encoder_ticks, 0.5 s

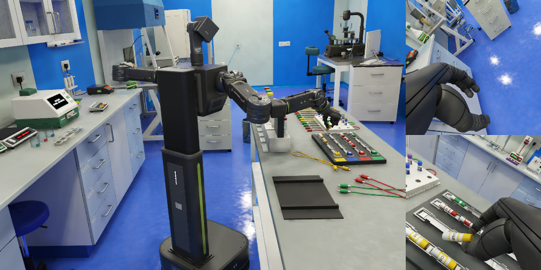R joints 107 132 -106 114 71 -50 36, 290 -594 110, 24 17 -96, 72 -69 6, 3, tips 13 28 104, 13 49 105, 6 38 54, -9 35 48, -18 35 44. L joints 78 126 -87 133 57 -62 66, 280 532 135, 0 0 -100, -67 -74 0, 36, tips 13 -15 105, 20 -64 105, 6 -64 105, -8 -34 55, -18 -33 50. Torso joints 745. Base. Camera -1220 -1184 614, 69 64 -32, 66 -75 -6
3267,3545,846,3349,2857,1484,2457,3,13,28,104,13,49,105,6,38,54,-9,35,48,-18,35,44,2935,3481,1062,3562,2692,1343,2801,36,13,-15,105,20,-64,105,6,-64,105,-8,-34,55,-18,-33,50,745,0,0,2048

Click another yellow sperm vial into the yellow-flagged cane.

3307,3640,790,3236,3002,1538,2299,0,14,34,103,14,43,103,6,38,54,-9,36,48,-18,35,44,2935,3480,1060,3562,2690,1344,2802,36,13,-15,105,20,-64,105,6,-64,105,-8,-34,55,-18,-33,50,746,0,0,2048
